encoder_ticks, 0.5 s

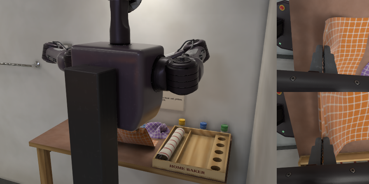R joints 99 -8 -108 101 -70 5 98, 315 104 140, 0 1 -100, 98 18 0, 2. L joints 98 71 -110 141 -80 -8 79, 295 241 156, 0 -1 -100, 99 17 0, 2. Torso joints 831. Base. Camera -709 -536 672, 82 50 -28, 52 -85 0
3170,1959,824,3197,1256,2100,3164,2,3168,2851,794,3651,1142,1957,2945,2,831,0,0,2048

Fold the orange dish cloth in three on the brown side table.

3184,1957,824,3154,1251,2119,3125,3,3224,2826,765,3615,1146,1988,2932,3,829,0,0,2048
